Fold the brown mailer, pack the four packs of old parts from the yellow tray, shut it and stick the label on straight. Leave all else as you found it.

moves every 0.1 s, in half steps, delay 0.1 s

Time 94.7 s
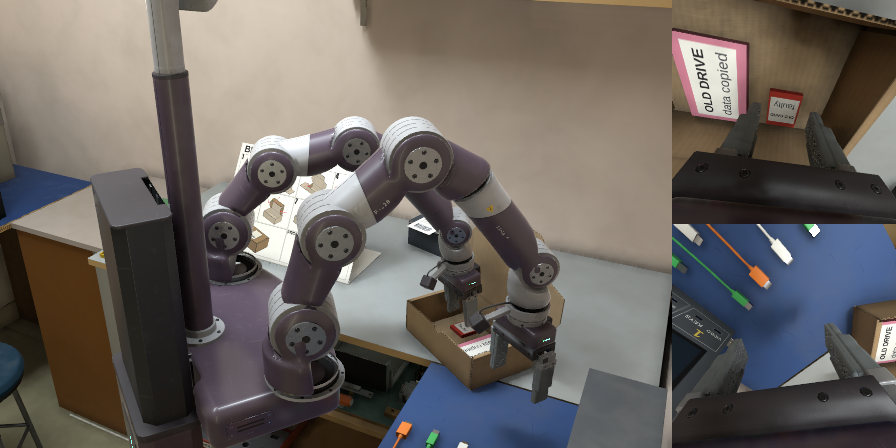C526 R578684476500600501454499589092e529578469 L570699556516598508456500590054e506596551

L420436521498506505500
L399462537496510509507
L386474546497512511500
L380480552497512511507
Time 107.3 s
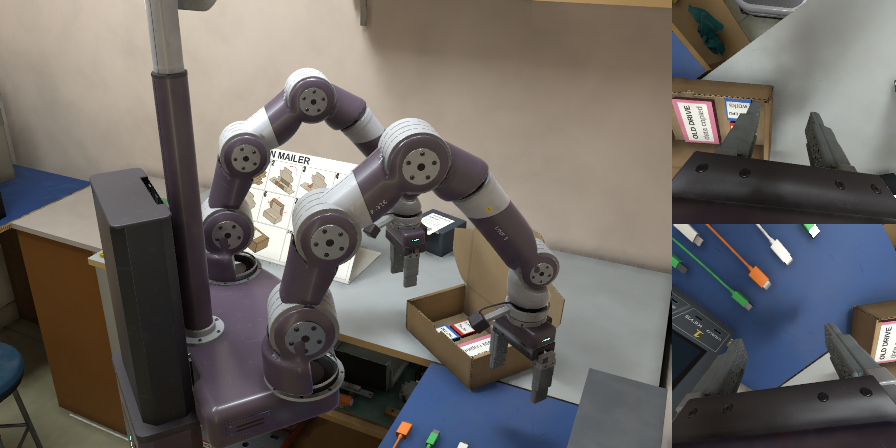C526 R577684476500600501454499589092e528578469 L534685569501600500467501595055e483577559

L388490566499518503500
L385492565502520504500
L384492563502520504500
L386494562502520504500
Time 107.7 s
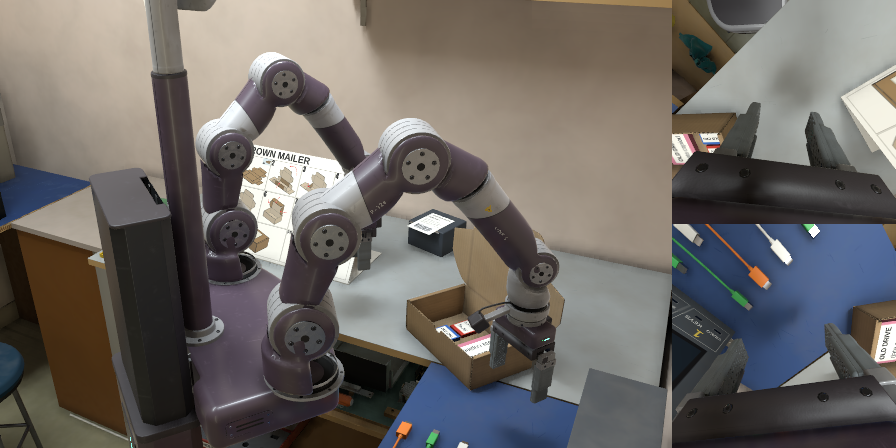C526 R577684476500600501454499589092e528578469 L510683584501600499481501598055e468572563

L386494562501520502500
L386496562501518502500
L385500561502518504500
L384506559502518504500
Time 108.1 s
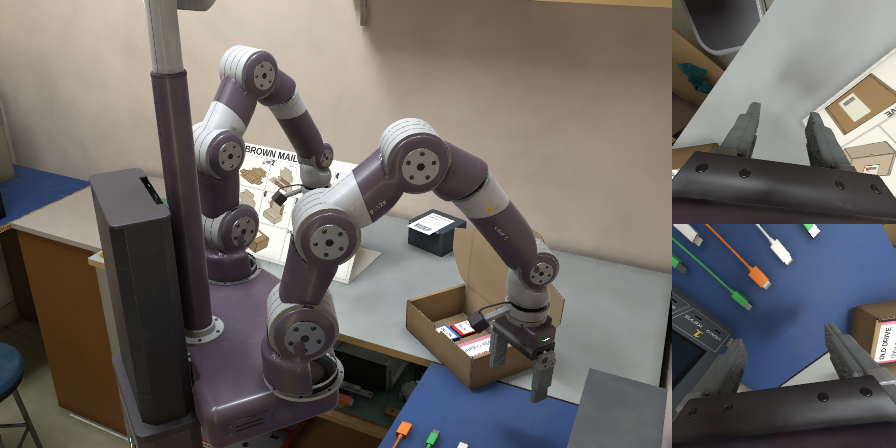C526 R577684476500600501454499589092e528578469 L486682598502600499495501600055e458570565

L386510558504518503500
L385514556502518504500
L385516556502518504500
L383518557503518505500
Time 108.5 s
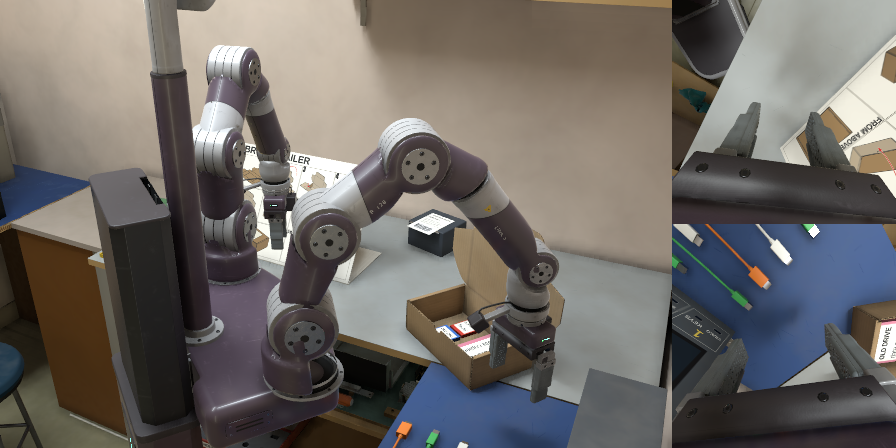C526 R577684476500600501454499589092e528578469 L462684611502600499509501600055e450572572

L383518557503518505500
L384518554502518504500
L384518554502516504500
L382518555502516504500
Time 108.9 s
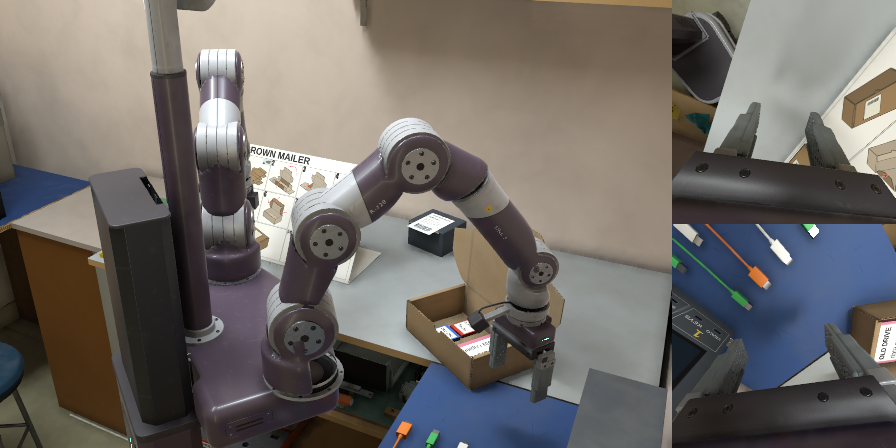C526 R577684476500600501454499589092e528578469 L441688622501600500520500598055e443575581

L382518555502518504500
L383518553502518504500
L380520547502516504500
L379520541502514504500
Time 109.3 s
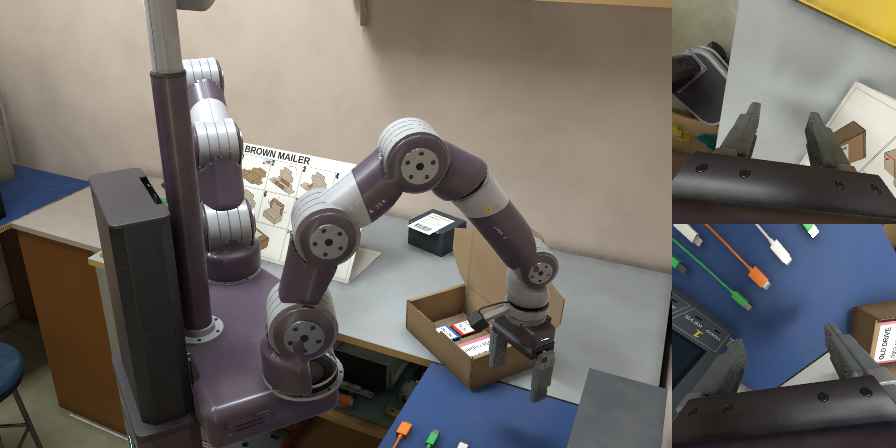C526 R577684476500600501454499589092e528578469 L413692635501600500534500594055e427584594

L379520537504510503500
L377522533504510503500
L375522530502510504500
L374522528503508505500
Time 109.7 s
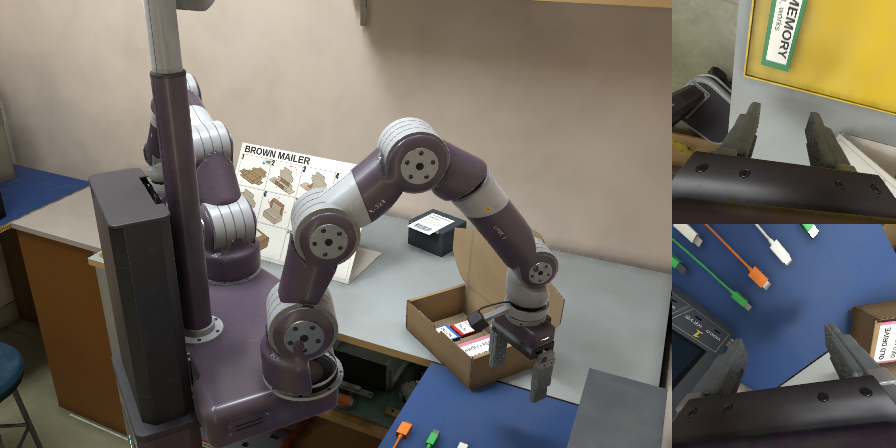C526 R577684476500600501454499589092e528578469 L387697644501600501542499591055e412596600

L382522526503508505500
L426514515502506504500
hold
L497498499
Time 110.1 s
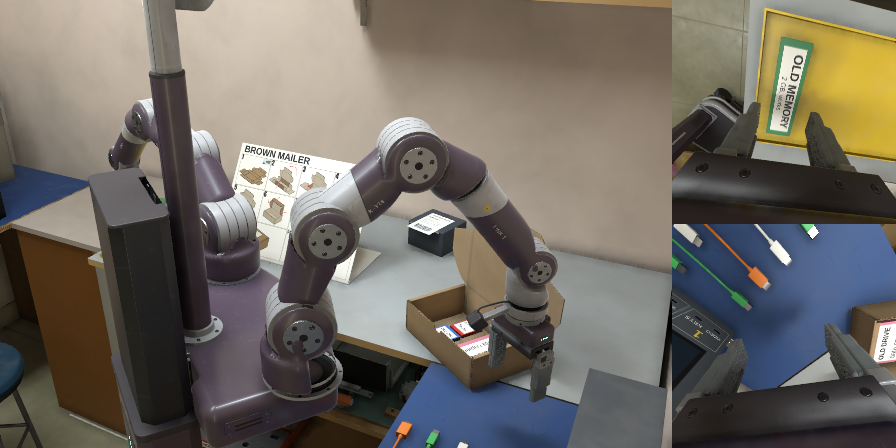C526 R577684476500600501454500589092e528578469 L367701648499600501546499589055e404605602

hold
L500504500
L494532506499500498500
L492560511496500497500
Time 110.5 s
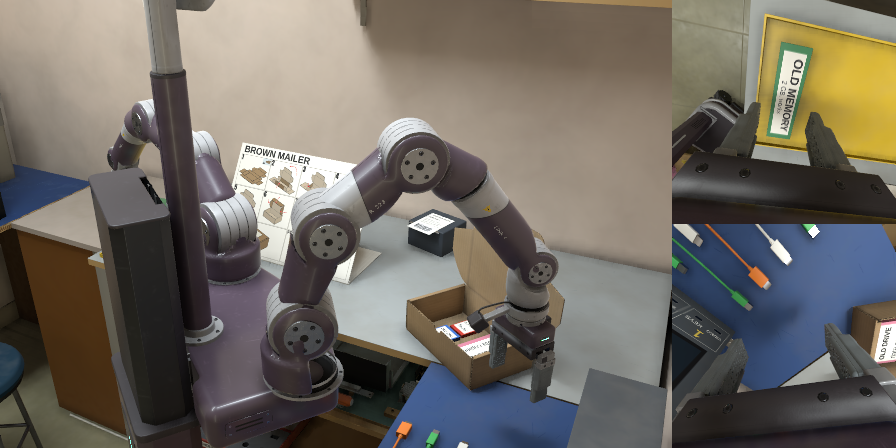C526 R577684476500600501454499589092e528578469 L367701648498600502546499589055e404605602

L495560507
L498544501
L501520497
hold
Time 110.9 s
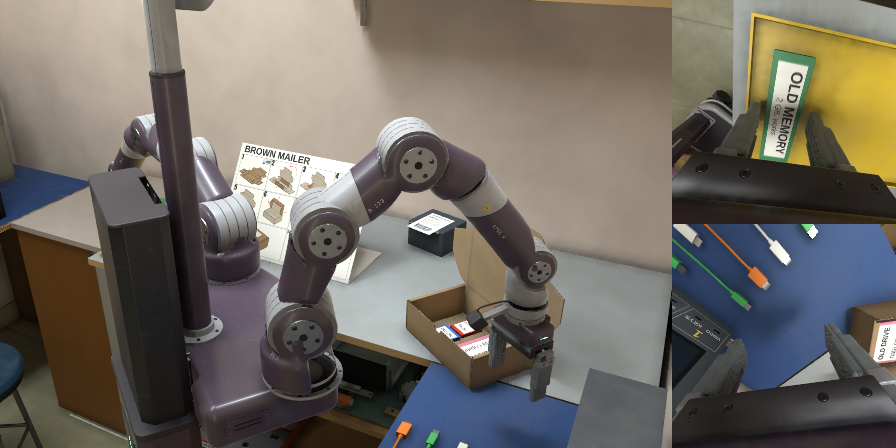C526 R577684476500600501454500589092e528578469 L366713650500600500546500589055e401615606

hold
L500500500500500500460
L500500500500500500460
L502498499502500499460
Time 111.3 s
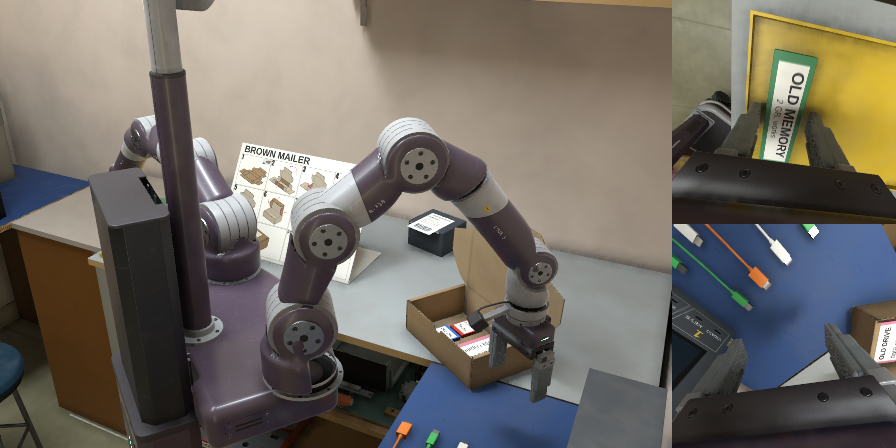C526 R577684476500600501454499589092e528578469 L366714650500600500546500589040e401615606

L501498497
hold
hold
hold
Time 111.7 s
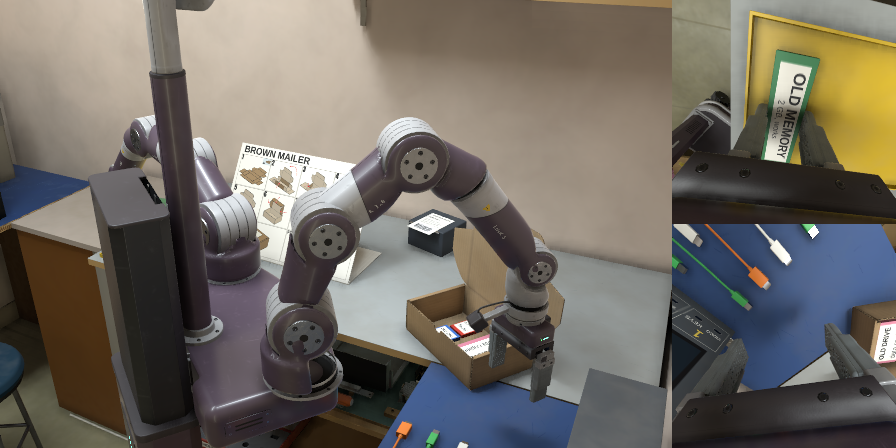C526 R577684476500600501454499589092e528578469 L366714650500600501546499589039e401615606

hold
hold
L503498496
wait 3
L507466496501500502500
L518436495504500503500
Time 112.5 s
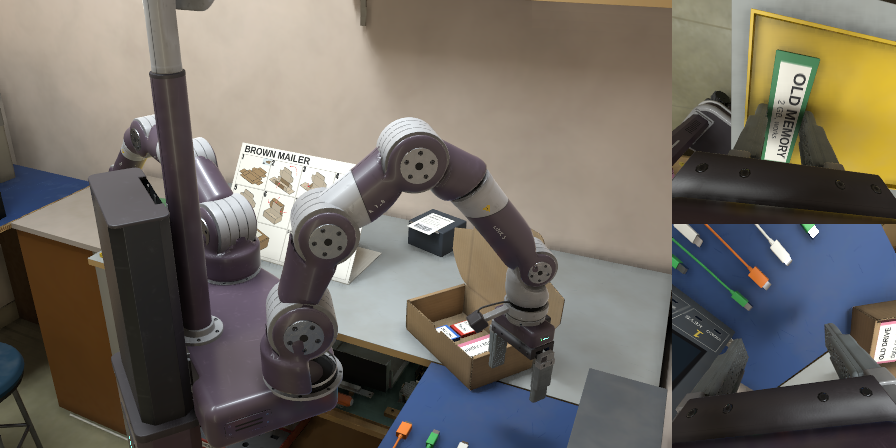C526 R577684476500600501454499589092e528578469 L366714650500600501546499589039e401615606

L545432487504502503500
L573448479501504502500
L597460472497506499500
L610466467496506497500
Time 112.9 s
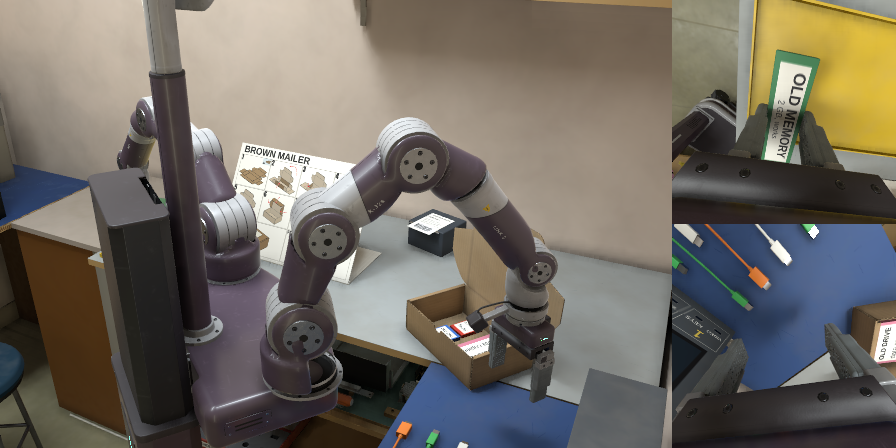C526 R577684476500600501454500589092e528578469 L375702647497600503547498588039e408601602

L617470463496506497500
L622472461497506495500
L622472456497508495500
L620474453498510496500
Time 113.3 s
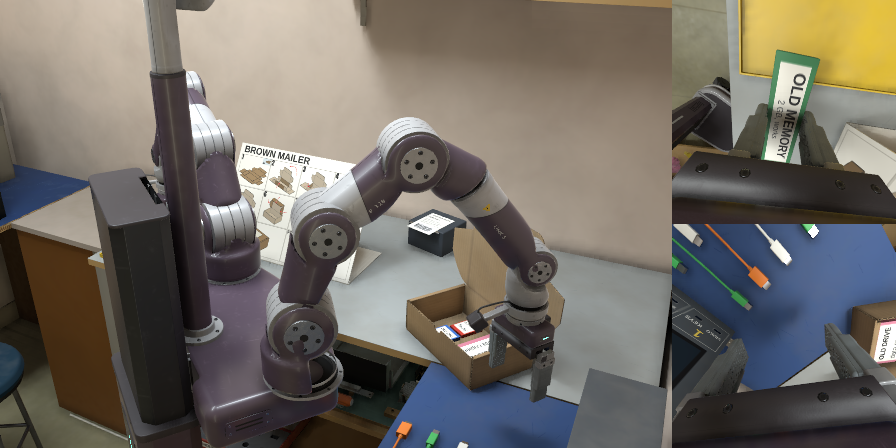C526 R577684476500600501454500589092e528578469 L403695639499600501552499585039e426585594

L618476449498510496500
L618478445498510496500
Re500502500 L616478441499512498500e558462459
L613480440499512498500e555468454
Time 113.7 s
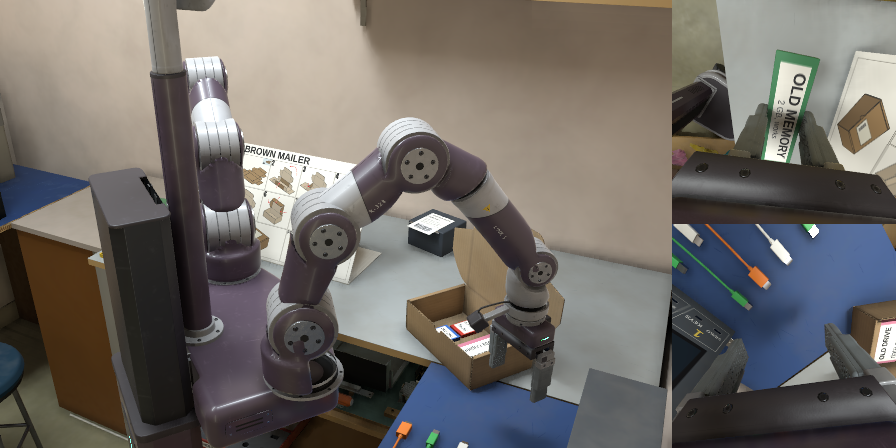C526 R577684476500600501454500589092e528578469 L429690628499600501558500581039e440576585

L613480440498512496500e551474452
L613480440498512496500
L614480442499512498500
L614482442499512498500
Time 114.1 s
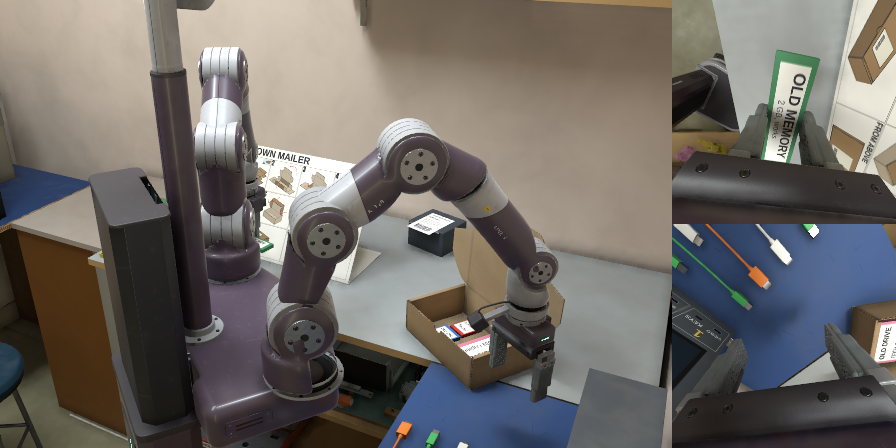C526 R577684476500600501454500589092e528578469 L453686615499600501565500576039e450571574

L613482440498512496500
L613484440497512495500
Re503492501 L612488439498514496500
L614492438498514496500
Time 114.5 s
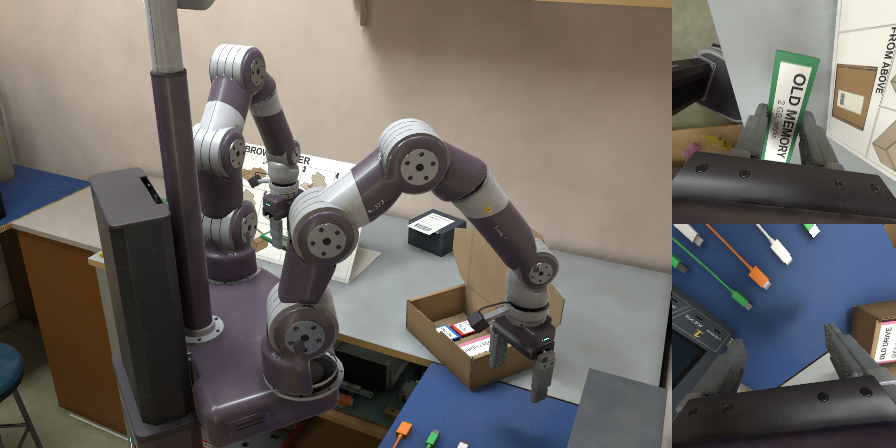C526 R577684476500600501454500589092e528578469 L475683604498600501571500570039e456570567

L614498438498512496500
L613502436498512496500
L613504436497514495500
L612506434495514496500
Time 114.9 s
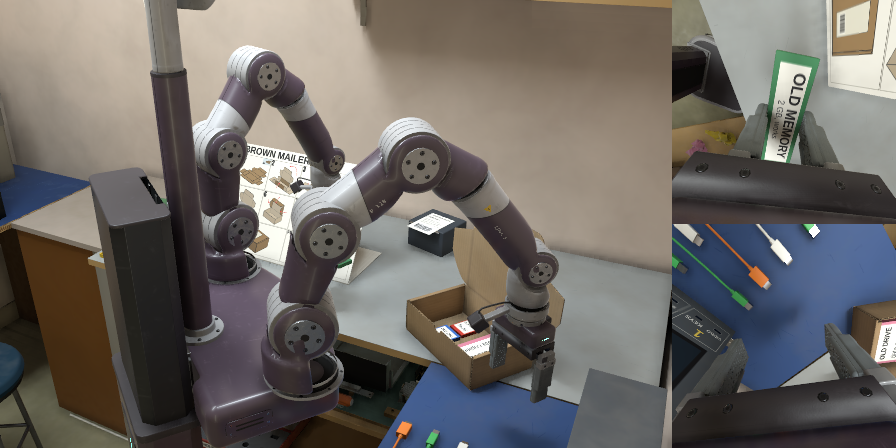C526 R577684476500600501454500589092e528578469 L502683588498600502578500562039e469572563

L610506435496514497500
L612506434498512496500
L610506431500510496500
L609508429499510494500
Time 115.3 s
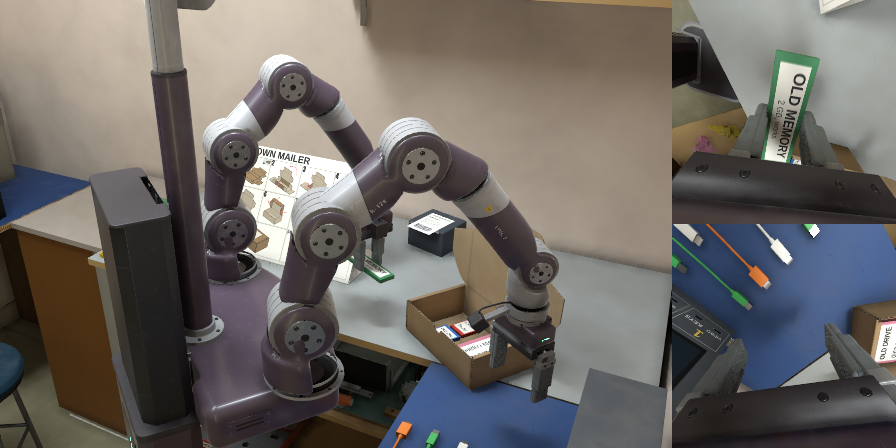C526 R577684476500600501454500589092e528578469 L524684576499600501583501555039e480575561

L608508427498508492500
L606510426498508492500
L606510426499508489500
L605512425499506489500
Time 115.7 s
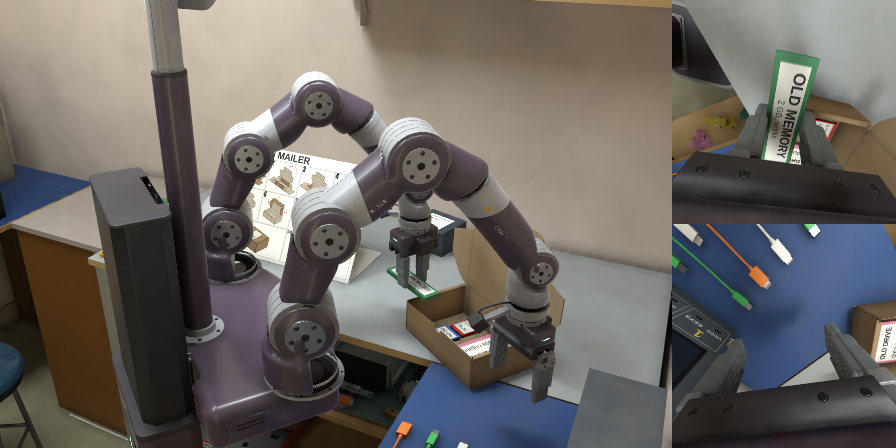C526 R577684476500600501454499589092e528578469 L547686560502600501587498550039e494582554

L598512428497506490500
L591518437498506492500
L576542447500504500500
L558568459500504509500
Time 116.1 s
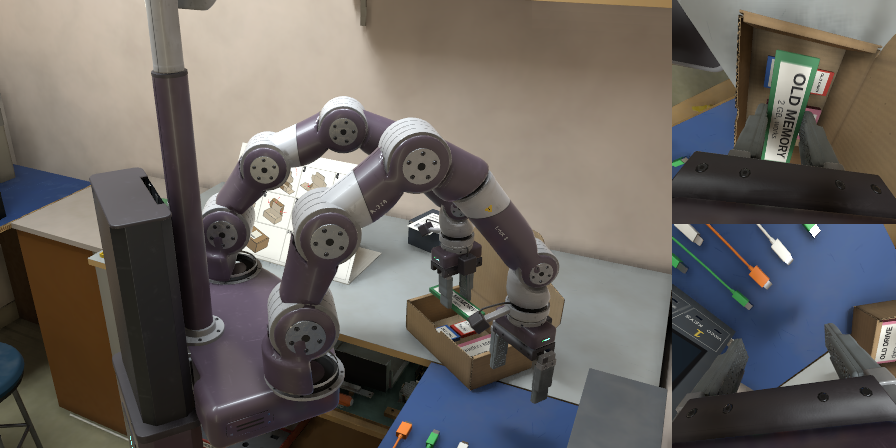C526 R577684476500600501454499589092e528578469 L570690543506600500589494546039e510598546

L533580477500502509500
L510576492498500505500
L497560499
L496542502
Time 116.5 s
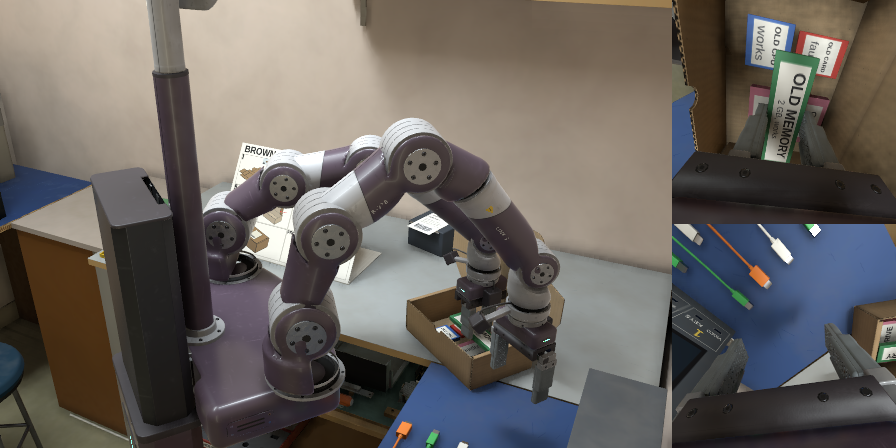C526 R578684476500600501454499589092e528578469 L576707539499600500589501545039e518612544

L498520501
hold
hold
L498502501502500499512
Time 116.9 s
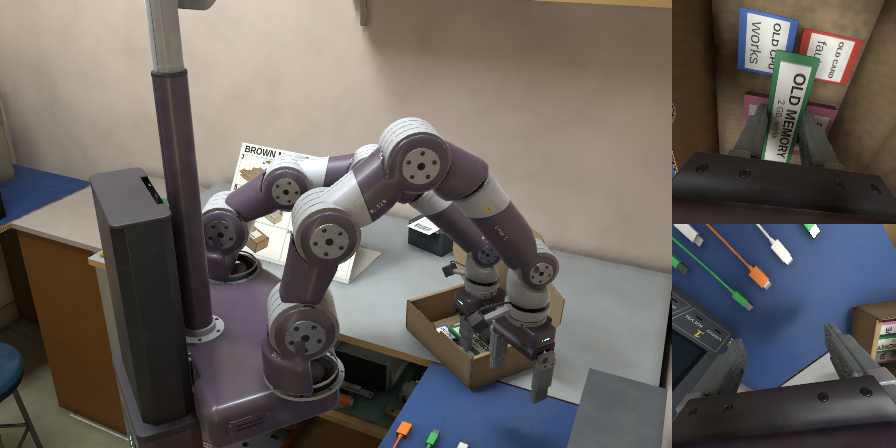C526 R577684476500600501454499589092e528578469 L576711539500600500590500545039e519614544

hold
R499496503499498498496 L496494502
R508492511500478496500 L496462502
R519488522502456495489 L498430501
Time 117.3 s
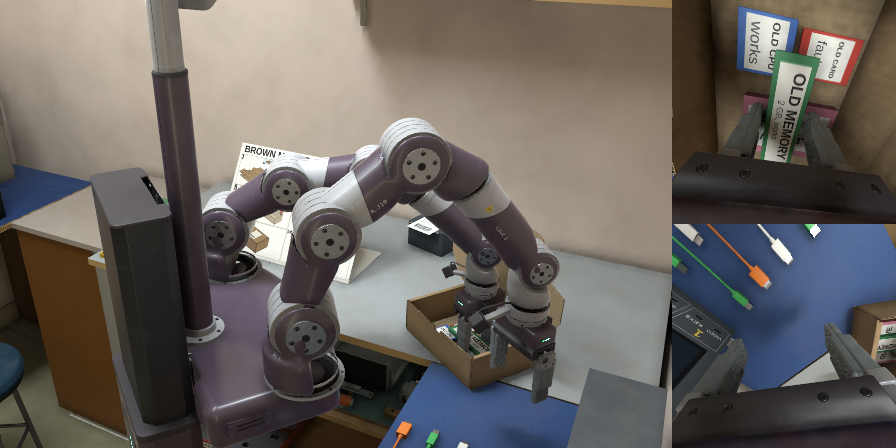C526 R578684476501600501452500588088e528578469 L576710539500600500590500545051e518612544

R524486528502446492500 L497410504501500493500
R525486530502446492494 L491410512499500485500
R524486528502446492500 L475430534498500488500
R523486529502446492493 L462452560499500494500
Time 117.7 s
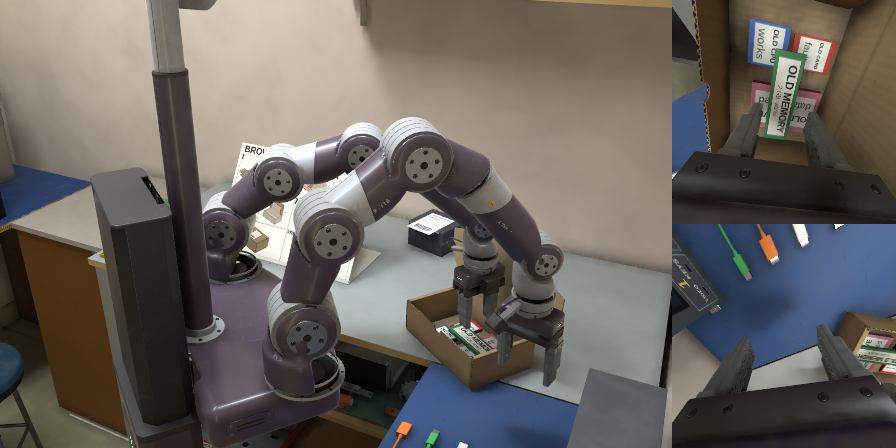C526 R584681482505600504422502562075e529579471 L575692541508600500589493545051e510597546

R525486530502446492500 L454468575498500496500
R526486527502446492494 L450474584497500499500
R526486527502446492500 L447476586497500499500
R524486528502446492493 L447474586
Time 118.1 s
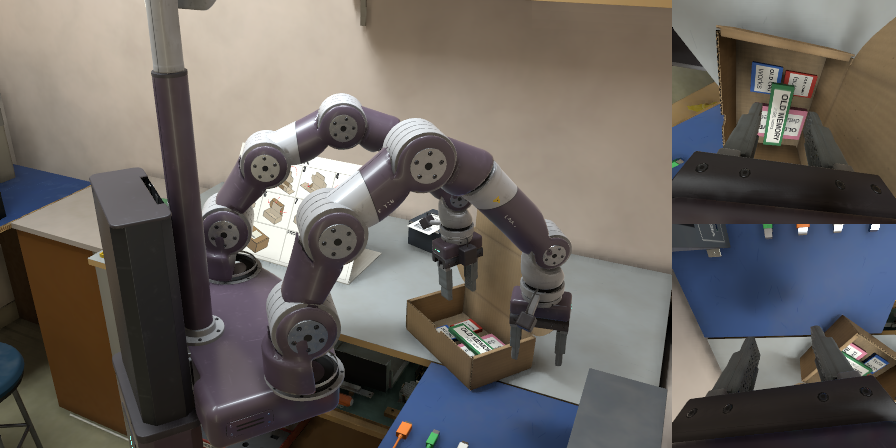C526 R589679487508599508405505530062e531579472 L567686555510599498589491545051e503590553

R523484526505446493500 L447474586498500501500
R523486526505446493494 L451474586497500499497
R526488527502446492500 L467470589499500494500
R529488528502448492496 L483466589500502491496
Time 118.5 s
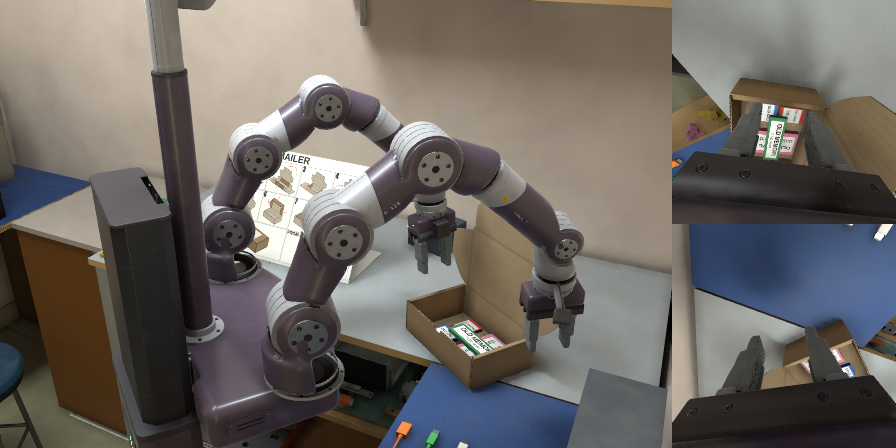C526 R595676494508599515402511485049e535582473 L556680576513599496589491545048e493583564

R535486531502456492500 L503466585500502491500
R542486536503468494500 L527468574500500491500
R555486543502484492500 L557474558499500494500
R561486542503496489500 L572480540
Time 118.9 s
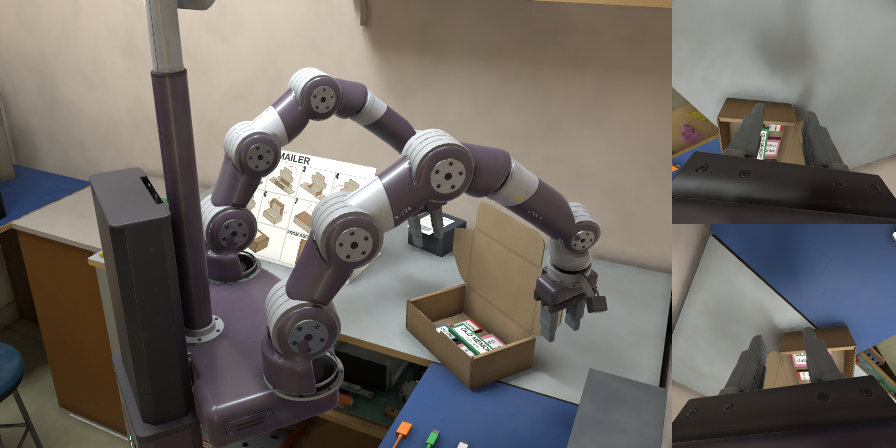C526 R604673501508598519411516457045e541587476 L559673593519598494589485544046e494585572

R539492526 L548490522
R512496509 L515496507
hold
hold
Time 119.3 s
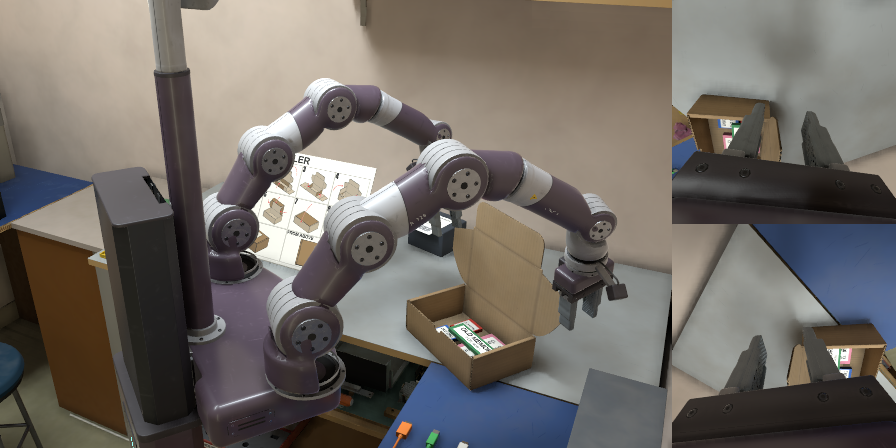C526 R611672506512597520412519457045e543589478 L568672597519598494589485544046e498588573

hold
hold
L500500500
R498498501 L497500499
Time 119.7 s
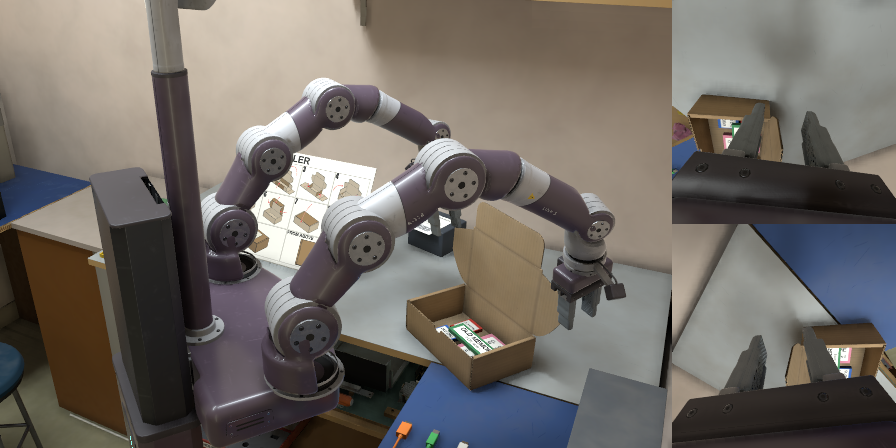C526 R611672506512597520412520457045e543589478 L568671597520598494589485544046e498589573

hold
hold
hold
R485498519501498502497 L505498479500500500495
